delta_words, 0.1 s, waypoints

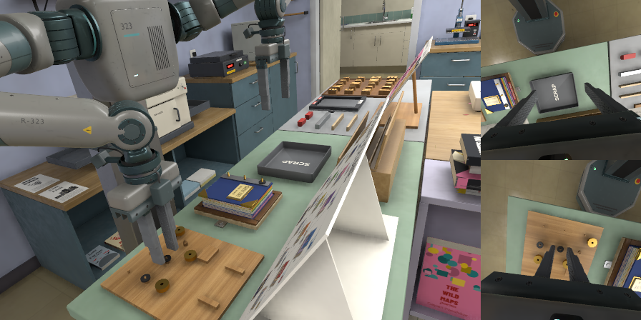R -193 393 462, 0 100 0, 47 0 88, 30. L 83 240 920, 0 100 1, 55 -1 84, 121. Camera 431, -5 42 90, 99 11 0

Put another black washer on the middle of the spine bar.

R down 9 near 1 tipaway 0 L right 0 tipaway 0
